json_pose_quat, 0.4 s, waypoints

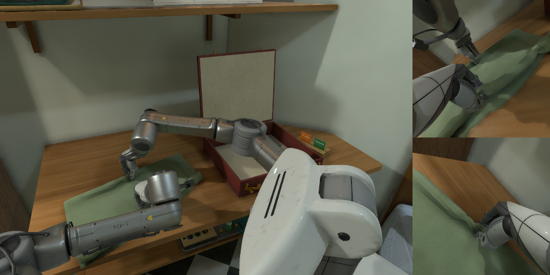R 763 -67 16, -7 -1 -100, 99 9 -7, 0, tips 19 48 130, 25 65 134, 6 64 133, -11 64 132. L 582 -45 16, 11 0 -99, -99 1 -11, 0, tips 19 -49 129, 24 -64 134, 6 -65 133, -11 -65 131. Base. Camera 3 216 659, 65 -55 -52, -64 -77 1
{"right": {"position": [0.763, -0.067, 0.016], "rotation": [0.022, -0.673, -0.739, 0.024], "gripper": 0.000, "thumb": [0.019, 0.048, 0.130], "index": [0.025, 0.065, 0.134], "middle": [0.006, 0.064, 0.133], "ring": [-0.011, 0.064, 0.132]}, "left": {"position": [0.582, -0.045, 0.016], "rotation": [0.038, -0.702, 0.709, -0.041], "gripper": 0.000, "thumb": [0.019, -0.049, 0.129], "index": [0.024, -0.064, 0.134], "middle": [0.006, -0.065, 0.133], "ring": [-0.011, -0.065, 0.131]}, "base": [0.000, 0.000, 0.000]}

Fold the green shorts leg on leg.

{"right": {"position": [0.758, -0.068, 0.010], "rotation": [0.025, -0.672, -0.740, 0.029], "thumb": [0.022, 0.075, 0.116], "index": [0.022, 0.044, 0.126], "middle": [0.006, 0.055, 0.130], "ring": [-0.011, 0.061, 0.131]}, "left": {"position": [0.586, -0.045, 0.012], "rotation": [0.049, -0.701, 0.710, -0.050], "thumb": [0.021, -0.073, 0.117], "index": [0.022, -0.046, 0.126], "middle": [0.006, -0.057, 0.130], "ring": [-0.011, -0.063, 0.131]}, "base": [0.000, -0.001, 0.001]}
